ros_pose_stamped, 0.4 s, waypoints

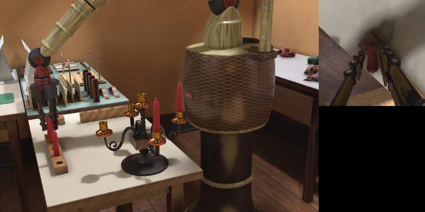R 767 -162 836, 0 0 -100, -74 68 0, 31. Base. Camera 958 1289 1378, -41 -86 -32, -90 44 -3
pose: {position: {x: 0.7666, y: -0.1616, z: 0.8359}, orientation: {x: -0.403, y: 0.915, z: 0.002, w: 0.000}}
gripper: {position: 0.0309}
base: {forward: 0.0000, left: 0.0000, turn_left: 0.000}

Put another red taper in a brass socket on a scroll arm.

pose: {position: {x: 0.7660, y: -0.1612, z: 0.8353}, orientation: {x: -0.403, y: 0.915, z: 0.000, w: -0.001}}
gripper: {position: 0.0004}
base: {forward: -0.0001, left: 0.0000, turn_left: 0.000}
